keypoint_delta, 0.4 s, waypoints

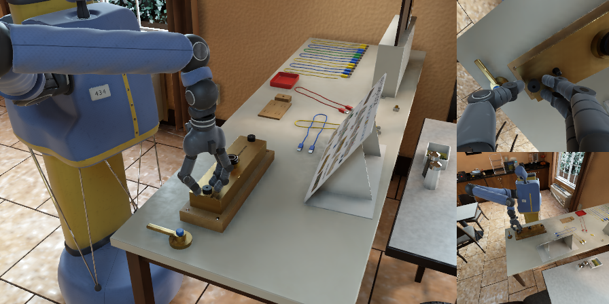R -69 706 986, 0 100 0, 86 0 51, 31, tips 0 -27 176, 15 26 178, -15 26 178. Base. Camera 816, -1 52 85, 100 1 0

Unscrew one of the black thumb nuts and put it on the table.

R500500501509501535492501467t500508500i500491500m500492500 B500500500
